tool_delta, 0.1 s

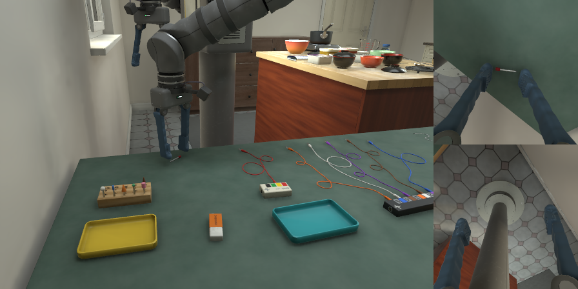R -194 125 960, 0 100 0, -96 0 27, 124. L -106 304 696, 0 100 0, -63 0 -78, 45. Camera 336, 0 39 92, 100 -1 0

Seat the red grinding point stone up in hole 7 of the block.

R500500500 L500500512500500500500
